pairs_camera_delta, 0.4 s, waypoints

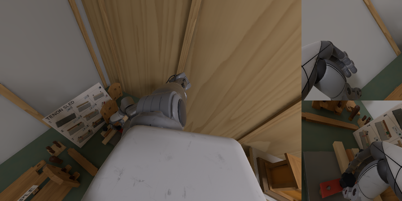R -242 199 758, 1 70 72, -96 21 -20, 25, tips 15 28 134, 26 71 135, 6 67 135, -11 47 60. L -649 340 207, -30 43 85, 66 74 -15, 32, tips 15 -27 134, 25 -75 135, 7 -74 135, -11 -75 131. Base. Head -81 46. Camera 1589, 0 -69 -72

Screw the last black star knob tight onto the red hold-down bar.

R: position x=+4 y=+1 z=-2 rotation rx=+0.5 ry=+34.6 rz=+35.9 grip=-15 thumb thumb_x=+3 thumb_y=+33 thumb_z=-12 index index_x=-3 index_y=-17 index_z=-6 middle middle_x=+1 middle_y=-14 middle_z=-6 ring ring_x=+0 ring_y=-1 ring_z=+1 | L: position x=+0 y=+2 z=-1 rotation rx=+0.1 ry=+0.0 rz=+0.0 thumb thumb_x=+0 thumb_y=-1 thumb_z=+0 | base forward=+0 left=+0 turn_left=+0.0 | head pan=+0.1 tilt=+0.0
